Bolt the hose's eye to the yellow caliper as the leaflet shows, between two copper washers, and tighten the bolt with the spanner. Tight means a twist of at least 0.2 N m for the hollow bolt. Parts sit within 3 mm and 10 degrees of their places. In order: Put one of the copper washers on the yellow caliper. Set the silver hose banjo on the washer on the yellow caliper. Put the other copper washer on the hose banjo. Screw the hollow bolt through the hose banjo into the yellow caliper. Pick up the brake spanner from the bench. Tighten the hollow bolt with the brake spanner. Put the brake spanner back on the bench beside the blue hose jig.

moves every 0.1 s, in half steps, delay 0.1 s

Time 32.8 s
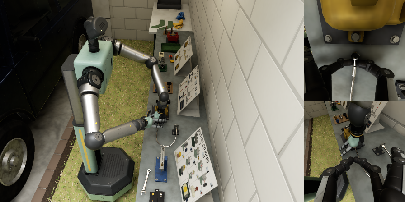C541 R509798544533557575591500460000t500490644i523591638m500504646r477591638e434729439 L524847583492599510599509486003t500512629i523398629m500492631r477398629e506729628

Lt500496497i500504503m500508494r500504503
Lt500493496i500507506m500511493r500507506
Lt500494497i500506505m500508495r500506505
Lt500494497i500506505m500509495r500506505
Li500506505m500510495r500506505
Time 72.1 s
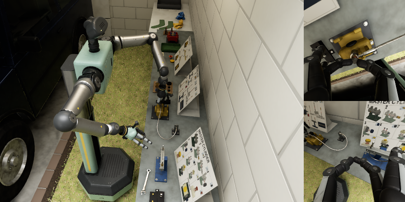C541 R496786497575558532539499408000t500490644i523593637m500504646r477591638e408690433 L530818614500600501440500420008t500514629i523422645m500489631r477421645e506701668

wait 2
Lt500498499m500504499
Lt500499500m500501500
Lt500501500m500499500
hold
Lt500502500m500498500
Lt500502500m500498500
Lt500504500m500496500
Li500489494m500496500r500488494
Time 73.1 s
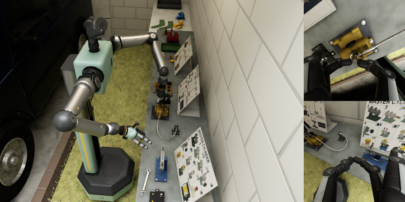C541 R496786497575558532539499408000t500490644i523593637m500504646r477591638e408690433 L530818614500600501438501422011t500516630i523422645m500487631r477421645e506701667

Lt500502500i500483491r500483490
Lr500484489
Li500488492
Li500491493
L498498502500478500500i500493494r500495496
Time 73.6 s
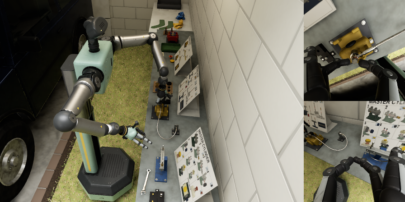C541 R496786497575558532539499408000t500490644i523593637m500504646r477591638e408690433 L530818614500600501438501422018t500519629i523405635m500483631r477407637e506701667

L497498504498434500500
L497498504498402498500
L497500506500394498500i500497497r500496496
L497500504500392500500i500497497
L497500504498392500500r500496496
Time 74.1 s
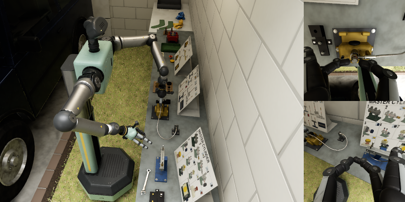C541 R496786498575558532539499408000t500490644i523593637m500504646r477591638e408690433 L530818614501600500495501400018t500519629i523400631m500483631r477404635e505705671

L496498502498392500500i500497497r500495496
L496498502500392500500e495518507
L496500502500392500500
L496500501500394500500r500496496
L496500501498392500500r500496497
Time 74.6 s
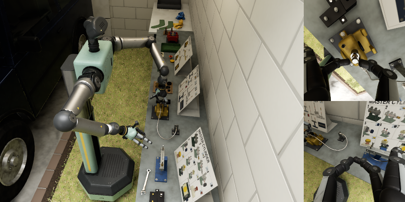C541 R496786498575558532539499408000t500490644i523593637m500504646r477591638e408690433 L529818615500600501581500442018t500519629i523400631m500483631r477401632e503711673

L496498501498392500500
L496498501500392500500e496516502
L496498501500392500500
L496498501498394500500
L496500501498392500500e500504498
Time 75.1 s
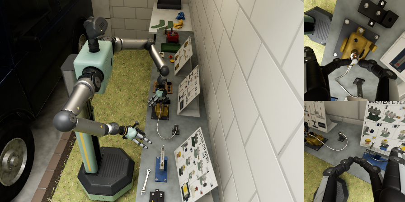C541 R496786498575558532539499408000t500490644i523593637m500504646r477591638e408690433 L529818614500600501593499538018t500519629i523400631m500483631r477398629e501717675

L498500500500392500500e503496494
L500498498500392500500
L498498498498392500500e502498498
L498500500498392500500
L500498500498392500500e502498498
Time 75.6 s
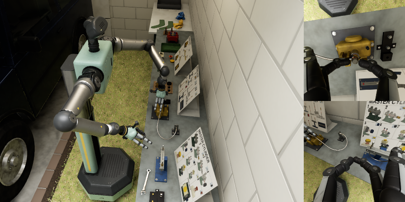C541 R496786497575558532539500408000t500490644i523593637m500504646r477591638e408690433 L528818614500600501517499599018t500519629i523400631m500483631r477397629e501718675

L498500502498394500500e503494496
L500498502500394500500
L500498500500392500500e503500494
L500498500498392500500e503496496
L502498502498392500500
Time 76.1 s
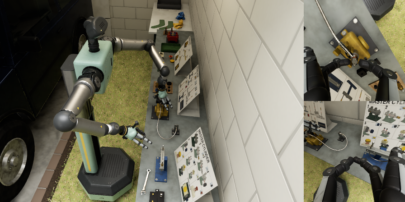C541 R496786498575558532539499408000t500490644i523593637m500504646r477591638e408690433 L529818613500600501426500567018t500519629i523400631m500483631r477397629e501718674

L500498502498418500500
L498500502500460500500
hold
L498498502
L498498502
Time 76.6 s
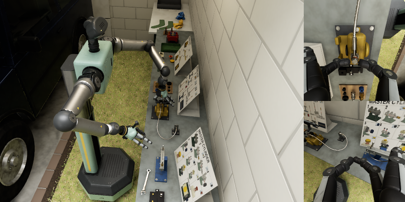C541 R496786498575558532539499408000t500490644i523593637m500504646r477591638e408690433 L529818613500600501401500515018t500519629i523400631m500483631r477397629e501720674

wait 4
Lt500496500i500498498m500504500
Lt500495500m500505500
Lt500495500m500505500
Lt500496500i500497497m500506500
L499498504t500501500m500505500
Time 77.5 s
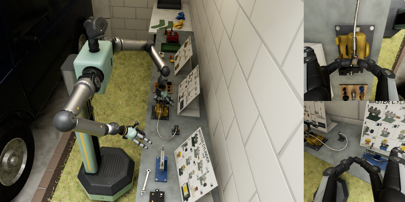C541 R496786497575558532539499408000t500490644i523593637m500504646r477591638e408690433 L529818613500600501401500515010t500515630i523401632m500487631r477397629e501720674

L499500504t500500499m500501499
Lt500498497i500498498m500504497r500502502
Lt500496497i500501501m500505496r500506505
Li500504504m500506497
Lt500496498i500506504r500506505
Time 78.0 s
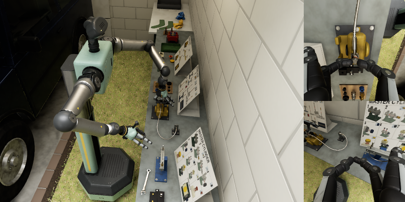C541 R497786497575558532539500408000t500490644i523593637m500504646r477591638e408690433 L530818613500600501401500515008t500515629i523402633m500489631r477399631e501720674

L496498502500524500500i500506504r500506505
L496498502500566500500i500507504r500506505e505484495
L494500503500598500500i500507504r500507505
L494500503500606500500i500507504
L494500503500606500500i500507504
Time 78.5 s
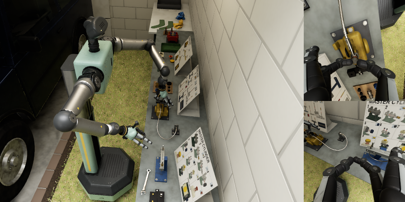C541 R497786497575558532539499408000t500490644i523593637m500504646r477591638e408690433 L529818613500600501416500555008t500515629i523412640m500489631r477409638e501717674

L494500503500608500500i500507504r500502501e507478493
L494500503500608500500
L495500505502608500500i500504502m500507496r500502501
L495500505502608500500r500503502e507478491
L495500505500608500500
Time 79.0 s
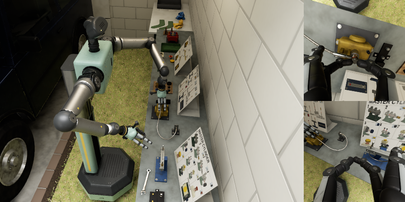C541 R496786497575558532539499408000t500490644i523593637m500504646r477591638e408690433 L529818614500600501501499600008t500515629i523420645m500489631r477413641e503712673

L497500504500606500500
L497500504500608500500e507476489
L497498504500608500500
L497498504500606500500i500501500r500499499
L499500504500608500500e506472485
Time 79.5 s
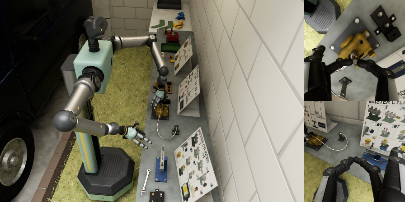C541 R496786498575558532539499408000t500490644i523593637m500504646r477591638e408690433 L529818614500600501585500553008t500515629i523422645m500489631r477415643e504705671

L499500504500610498500m500506497r500500499e506478487
L499498504500608498500r500502501e503494496
L499500504502608500500r500504502
Re504502499 L500500502502606500500r500505502e501504496
L500500502500608500500
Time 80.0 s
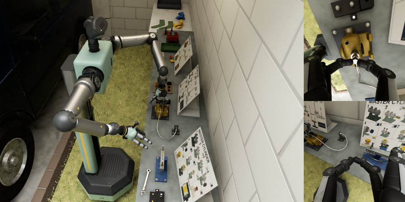C541 R496786498575558532539499408000t500490644i523593637m500504646r477591638e408690433 L529818615500600500590500456008t500515629i523423645m500490631r477417643e505701669

Re502502500 L500500502500608500500r500503501e500506500
L500500500500608500500
Re500502500 L498500500500608500500e500506498
L498500500500608498500
L498500500500608498500e502504498
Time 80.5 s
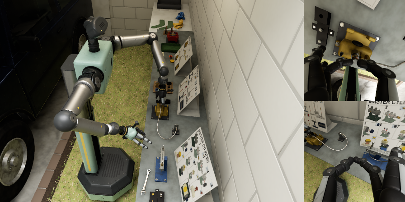C541 R496786497575558532539499408000t500490644i523593637m500504646r477591638e408690433 L530818615500600501511501401008t500515629i523423645m500490631r477421645e506701668

L498500498502608500500
L496500501500584500500
L496500501500540500500
hold
hold
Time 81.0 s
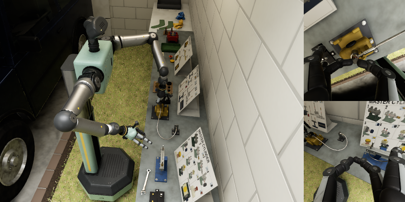C541 R497786497575558532539500408000t500490644i523593637m500504646r477591638e408690433 L530819614500600501438501422008t500515629i523423645m500489631r477421645e506699667

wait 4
Lt500498499m500503498
Lt500501500m500501500
Lm500499500
hold
Lt500502500m500498500
L498498502t500502500m500498500
Lt500504500m500496500
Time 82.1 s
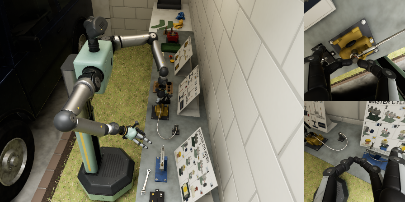C541 R496786497575558532539499408000t500490644i523593637m500504646r477591638e408690433 L530819614500600501438501422011t500516629i523423645m500488631r477421645e506699667

Lt500502500i500492496m500496500r500492496
Li500486492r500484491
Li500486492r500484490
Li500487492r500486490
Li500490493r500490493
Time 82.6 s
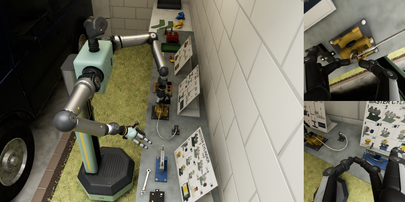C541 R496786497575558532539499408000t500490644i523593637m500504646r477591638e408690433 L530819614500600501438501422017t500518629i523409638m500484631r477406636e506699667

L498498502500476500500i500491493
L499498504498434500500i500494495r500497497
L499500504498404498500i500496497r500499499
L499500504500394498500
L497500504500390500500r500499499
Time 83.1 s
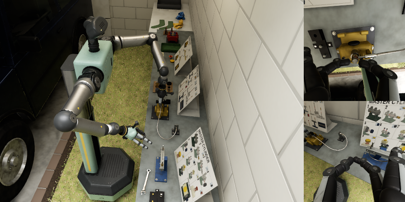C541 R496786497575558532539499408000t500490644i523593637m500504646r477591638e408690433 L530819614500600500485500401018t500519629i523397629m500483631r477398630e505703669

L497498504498392500500
L496498502498392500500
L496500502500394500500
L496500502500394500500
L494498503500394500500
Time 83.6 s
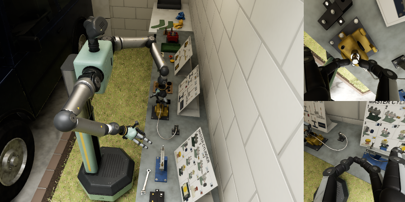C541 R496786498575558532539499408000t500490644i523593637m500504646r477591638e408690433 L529819615500600501576500434018t500519629i523398629m500483631r477398629e503710673

L494498501498392500500e496520502
L496500501498394500500
L498498500500394500500
L496498501500394500500
L496500499498392500500e496516501
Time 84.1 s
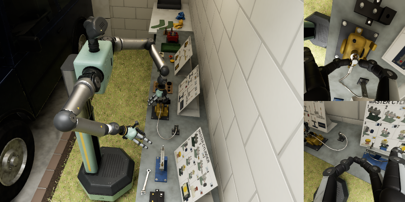C541 R496786497575558532539499408000t500490644i523593637m500504646r477591638e408690433 L529818614500600501596500529018t500519629i523398629m500483631r477398629e501716675

L496500501498392500500e500506498
L498498500500392500500e503500494
L498498498500392500500
L500498498498394500500e503500494
L498500500498392500500e503494496
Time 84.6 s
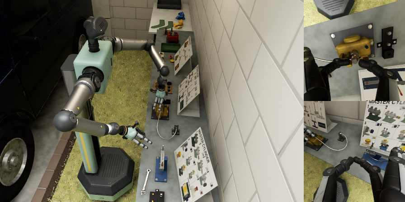C541 R496786497575558532539499408000t500490644i523593637m500504646r477591638e408690433 L528818614500600501527499596018t500519629i523398629m500483631r477398629e501718675

L500498500498392500500
L500500500498392500500e502496498
L500500502500394500500
L502498502500392500500e503500494
L500500502498392500500e502498498
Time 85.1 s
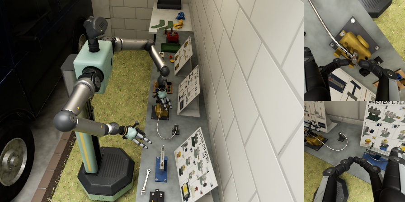C541 R496786498575558532539499408000t500490644i523593637m500504646r477591638e408690433 L529819613500600501433500574018t500519629i523398629m500483631r477398629e501718674

L500498502498394500500
L498498502500416500500
L498498502500458500500
hold
hold
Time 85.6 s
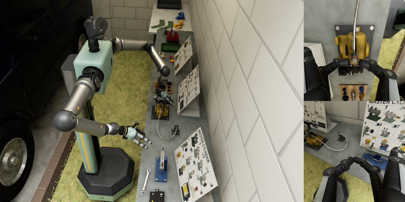C541 R496786498575558532539499408000t500490644i523593637m500504646r477591638e408690433 L529819614500600501401500515018t500519629i523398629m500483631r477398629e501720674

hold
Lt500496500m500504500
Lt500495500m500505500
Lt500495500m500505500
Lt500496500m500505500
Lt500499500m500505500
Lt500501499m500501499
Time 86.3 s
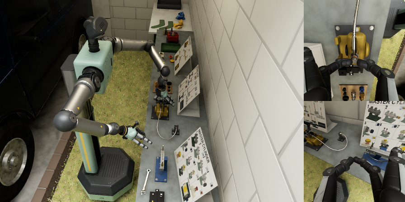C541 R496786497575558532539499408000t500490644i523593637m500504646r477591638e408690433 L529818613500600501401500516008t500514629i523398629m500488631r477398629e501720674

Lt500498498i500501501m500504497r500502502
Lt500496497i500505504m500506496r500505504
Li500508506r500506505
Lr500506505
L496498502500524500500i500506505r500506505
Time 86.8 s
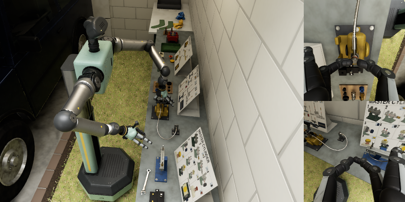C541 R497786497575558532539499408000t500490644i523593637m500504646r477591638e408690433 L529819613500600501401500515008t500515629i523403634m500489631r477402632e501720674

L496500501500566500500i500507504r500507505e505484495
L494500501500596500500i500507504r500507504
L494498503500606500500i500507504m500507497r500507504
L494498503500608500500i500507504r500507504e509478491
L494500503502608500500i500507504r500507504
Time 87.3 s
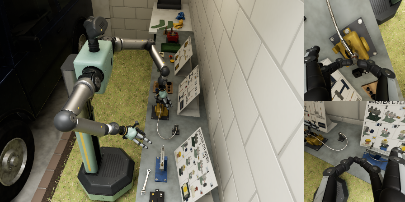C541 R497786498575558532539499408000t500490644i523593637m500504646r477591638e408690433 L529819613500600500429500570008t500515629i523413640m500489631r477412639e502716674

L494500503500608498500i500507504r500507504
L495500505500608500500i500505502r500507503
L495500505500608500500e507478491
L495500505502606500500
L497500504502606500500
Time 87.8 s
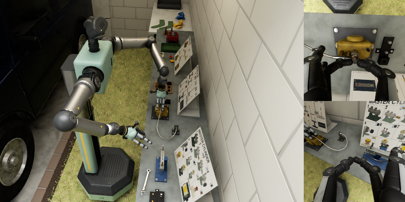C541 R496786497575558532539499408000t500490644i523593637m500504646r477591638e408690433 L529819614500600500522500598008t500515629i523422645m500489631r477422645e503710672

L497500504500606500500e507476489
L497500506500608500500
L497500506500608500500
L499500504500608500500
L499500504502608500500
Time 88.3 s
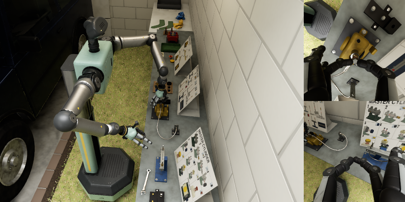C541 R496786497575558532539499408000t500490644i523593637m500504646r477591638e408690433 L529819614500600500594500534008t500515629i523422645m500490631r477423645e505704670

L499500504502608498500e505492491
L499500504500606500500e500506500
L501500504500606500500
Re504502499 L500500502500606500500e500504500
L500500502500608498500
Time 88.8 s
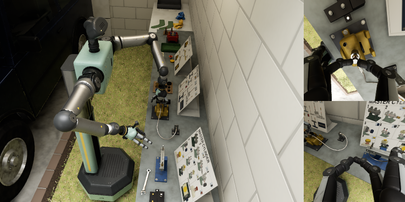C541 R497786497575558532539499408000t500490644i523593637m500504646r477591638e408690433 L529819615500600500579500439008t500515629i523422645m500490631r477423645e505701669

Re504502499 L500500500500608500500e501500496
Re496506501 L498500500502610500500e499504494
L498500500500608500500e501504496
L498500500500608498500e502502498
L498500498500608498500
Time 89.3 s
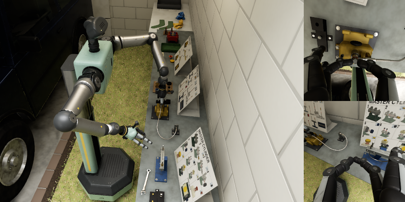C541 R497786498575558532539499408000t500490644i523593637m500504646r477591638e408690433 L530819614500600501491501400008t500515629i523422645m500490631r477423645e506701668

L496500501500584500500
L496500501500540500500
hold
hold
hold
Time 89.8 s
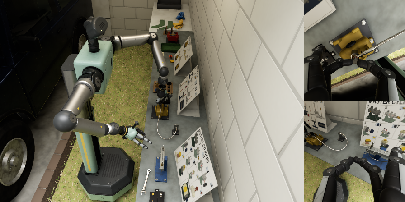C541 R497786497575558532539500408000t500490644i523593637m500504646r477591638e407690433 L530819614500600501437501422008t500515629i523422645m500489631r477423645e506699667

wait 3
Lt500498499m500504498
Lt500499500m500501500
Lt500501500m500499500
Rm500496498
Lt500502500m500499500
Lt500502500m500498500
Lt500504500i500498499m500495500r500498499
Lt500503500m500495500
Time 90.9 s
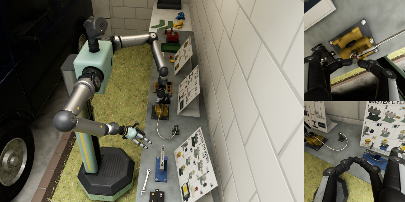C541 R496786497575558532539499408000t500490644i523593637m500504646r477591638e407690433 L530819614500600500438500422012t500517629i523422645m500487631r477423645e506700667

Lt500501500i500489495r500489495
Li500484491r500484491
Li500484490
L498498502i500488491r500488491
L498498502500480500500i500491493r500490493
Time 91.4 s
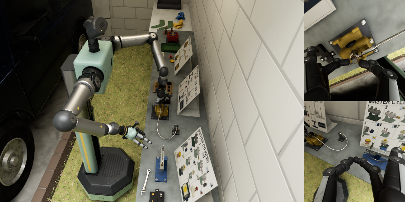C541 R496786497575558532539499408000t500490644i523593637m500504646r477591638e407690433 L530819614500600500438500422018t500518629i523405635m500483631r477407637e506700667

L499498504500438500500r500492494
L499500504500406500500
L499500504498394500500i500499499
L497498504498392500500r500497497
L497498504500392500500
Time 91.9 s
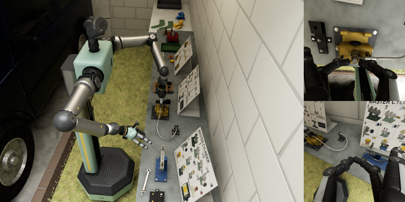C541 R496786497575558532539499408000t500490644i523593637m500504646r477591638e407690433 L530819614500600500503500400018t500518629i523398630m500483631r477400632e505704670

L497498504500392500500
L496500502500392500500e495522507
L496500502500392500500r500497497
L496498502500392500500
L494498503500392500500
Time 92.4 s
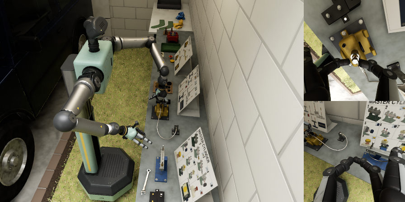C541 R496786497575558532539499408000t500490644i523593637m500504646r477591638e408690433 L529819615500600501586500450018t500518629i523398629m500483631r477399631e503711673

Rm500497498 L496498501498394498500e496518502
L496500499498392498500
L496500499498392500500
L496500501500394502500
L498498500500392500500
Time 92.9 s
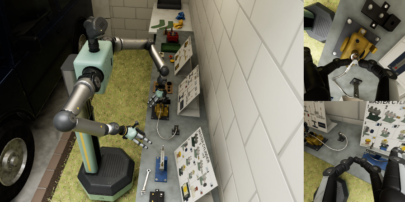C541 R496786497575558532539499408000t500490644i523593637m500505646r477591638e407690433 L528819614500600500589500546018t500518629i523398629m500483631r477400631e501716675

L498498498500392500500e501502496
L498500500498392500500e503494496
L500498500498392500500
L498498500498394500500e502498498
L498498500500394500500
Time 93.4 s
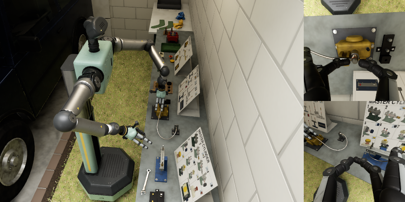C541 R496786497575558532539499408000t500490644i523593637m500505646r477591638e408690433 L528819614500600500508500600018t500518629i523398629m500483631r477400631e501719675

L500498500500394500500e503500494
L500500500498392500500e503494496
L502498502498392500500
L500498502498392500500e501500496
L498500502500392500500e503498494
